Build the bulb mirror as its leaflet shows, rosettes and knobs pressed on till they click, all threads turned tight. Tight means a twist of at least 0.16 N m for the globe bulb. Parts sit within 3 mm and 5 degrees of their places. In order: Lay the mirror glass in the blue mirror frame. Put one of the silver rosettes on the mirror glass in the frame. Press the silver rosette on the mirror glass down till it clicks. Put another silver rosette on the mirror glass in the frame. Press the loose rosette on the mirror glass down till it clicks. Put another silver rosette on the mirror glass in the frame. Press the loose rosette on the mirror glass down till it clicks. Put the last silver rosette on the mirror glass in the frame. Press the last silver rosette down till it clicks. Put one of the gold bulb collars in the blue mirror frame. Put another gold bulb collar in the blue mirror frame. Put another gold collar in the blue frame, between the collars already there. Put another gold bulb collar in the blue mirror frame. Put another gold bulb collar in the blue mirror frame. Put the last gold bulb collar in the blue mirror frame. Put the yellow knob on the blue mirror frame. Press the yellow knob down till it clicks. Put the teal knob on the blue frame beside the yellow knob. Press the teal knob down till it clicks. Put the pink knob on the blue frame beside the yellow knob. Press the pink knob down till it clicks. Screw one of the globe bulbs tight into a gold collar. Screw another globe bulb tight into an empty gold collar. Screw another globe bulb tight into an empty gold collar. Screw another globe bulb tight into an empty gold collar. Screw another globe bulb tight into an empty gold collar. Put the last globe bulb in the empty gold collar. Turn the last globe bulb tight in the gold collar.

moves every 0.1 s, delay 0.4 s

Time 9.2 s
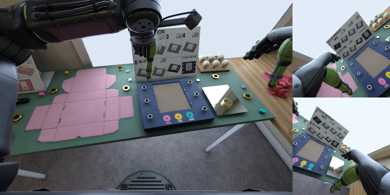C552 R578555320500600501499499600096t515488623i521606624m504606625r487607622l472604602e629524241 L501567339500600500500500400096t515512623i521394624m504394625r487393622l472396602e425530309 E500552

Ri501500500m501500500r500482501l500495503
Ri502500500r501452490l503467506
Rm502500500r502437461l507440489
Ri502500500r502455449l507442460
Rr502481459l502469454
Rr501497482l500494469
Rr500500496l501501489
Rr500501496l501501496
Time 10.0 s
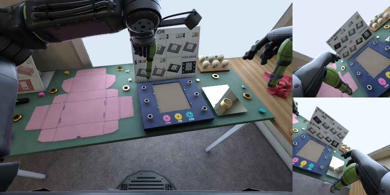C552 R578555320500600501499499600096t515488623i523605624m505606625r488558610l476570608e629524241 L501567339500600500500500400096t515512623i521394624m504394625r487393622l472396602e425530309 E500552

R498499499500500501500r500501496
R495500499500500503500
R491502498499500506500
R487503498498499509500e502504499
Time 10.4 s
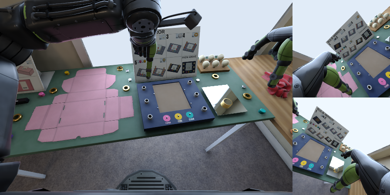C552 R578555320500600501499499600096t515488623i524605624m506606625r490539570l478539562e629524241 L501567339500600500500500400096t515512623i521394624m504394625r487393622l472396602e425530309 E500552

R483504498497499514500e501503498
R479504497497500518500e502506497
R475503497496500521500e503509499
R472501497495501525500e503511500
